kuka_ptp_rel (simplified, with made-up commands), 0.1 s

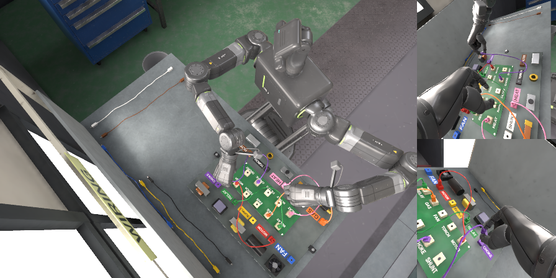R joints 107 -3 -85 85 72 -66 58, 471 212 151, -8 11 -99, 79 61 0, 1, tips 16 35 124, 16 58 125, 7 45 63, -10 43 56, -22 42 51. L joints 80 116 -51 125 131 -71 -18, 290 373 202, -10 -14 -99, -82 57 0, 16, tips 15 -25 124, 15 -69 125, 6 -43 74, -10 -40 66, -21 -39 60. Torso joints 193. Base. Camera 629 325 1169, -17 -29 -94, -85 52 -1

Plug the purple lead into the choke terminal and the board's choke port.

R: PTP_REL {A1 -0.50, A2 1.21, A3 -0.40, A4 1.84, A5 -2.36, A6 0.22, A7 7.35}
R: GRIP(0.0)
L: PTP_REL {A1 -0.01, A2 0.02, A3 -0.06, A4 0.01, A5 -0.01, A6 0.04, A7 -0.03}
L: GRIP(15.9)
